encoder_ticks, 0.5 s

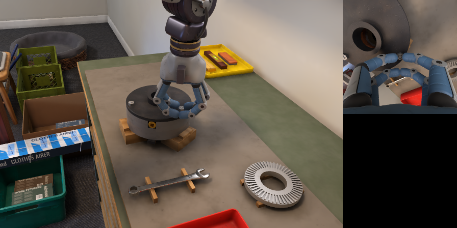R joints -14 24 98 0 58 44, 847 135 106, 0 0 -100, 87 -50 0, 8, tips 18 -11 130, 18 13 131, -18 7 131, -18 -7 131. Torso joints 293. Base. Camera 617 -377 483, 31 77 -56, 94 -35 4
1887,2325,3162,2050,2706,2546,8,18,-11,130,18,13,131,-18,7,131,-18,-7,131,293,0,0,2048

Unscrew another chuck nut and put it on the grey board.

1891,2336,3143,2049,2715,2211,0,18,-4,126,18,-2,123,-18,-4,123,-18,4,123,293,0,0,2048
